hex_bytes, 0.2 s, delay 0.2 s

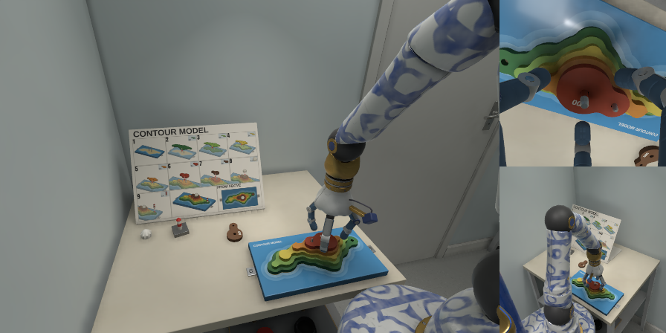R 200 447 483, 0 100 0, -100 0 -8, 69, tips 0 -42 146, 36 21 146, -37 21 146. Base. Camera 529, 0 46 89, 100 -1 0

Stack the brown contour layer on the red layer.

7A290D76776174F9BC9C08008237FA7E07EC7FA8267EC7FA800800800
